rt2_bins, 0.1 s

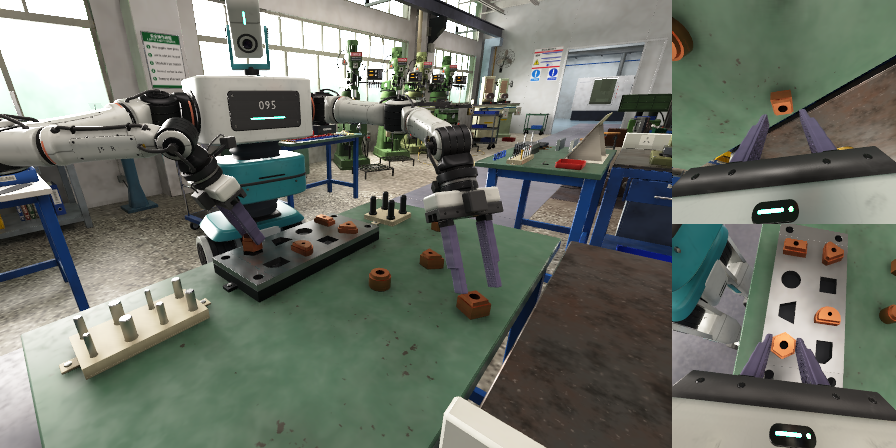R 309 -146 901, -8 47 -88, 98 17 0, 43. L 729 94 881, 44 -17 -88, 36 93 0, 58. Base. Camera 966 -387 1184, -75 55 -36, 60 80 -2

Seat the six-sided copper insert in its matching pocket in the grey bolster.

0 128 128 125 128 128 128 190 128 128 125 128 128 128 140 128 128 128
